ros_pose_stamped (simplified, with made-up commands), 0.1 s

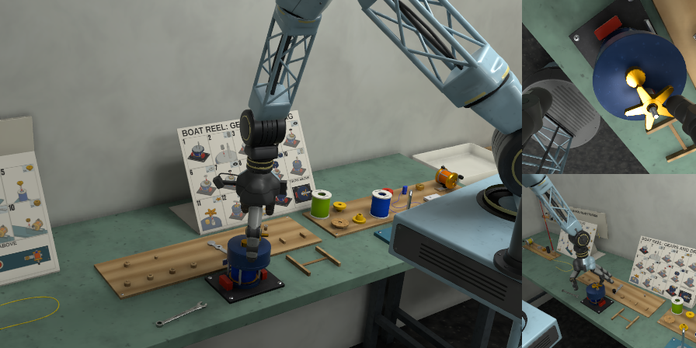R 587 184 138, 0 0 -100, 72 -70 0, 113, tips 0 -68 176, 30 124 157, 0 68 178, -30 124 157. Base. Camera -474 1154 926, 67 -62 -40, -65 -75 7
pose: {position: {x: 0.5869, y: 0.1838, z: 0.1380}, orientation: {x: -0.921, y: -0.390, z: -0.002, w: 0.001}}
gripper: {position: 0.1125}
thumb: {thumb_x: 0.0000, thumb_y: -0.0680, thumb_z: 0.1758}
index: {index_x: 0.0303, index_y: 0.1245, index_z: 0.1571}
middle: {middle_x: 0.0000, middle_y: 0.0678, middle_z: 0.1777}
ring: {ring_x: -0.0303, ring_y: 0.1243, ring_z: 0.1570}
base: {forward: 0.0000, left: 0.0000, turn_left: 0.000}

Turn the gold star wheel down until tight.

pose: {position: {x: 0.5781, y: 0.1788, z: 0.1378}, orientation: {x: -0.925, y: -0.380, z: 0.001, w: 0.000}}
gripper: {position: 0.1130}
thumb: {thumb_x: 0.0000, thumb_y: -0.0682, thumb_z: 0.1753}
index: {index_x: 0.0303, index_y: 0.1245, index_z: 0.1570}
middle: {middle_x: 0.0000, middle_y: 0.0682, middle_z: 0.1775}
ring: {ring_x: -0.0303, ring_y: 0.1244, ring_z: 0.1569}
base: {forward: -0.0002, left: 0.0000, turn_left: -0.001}
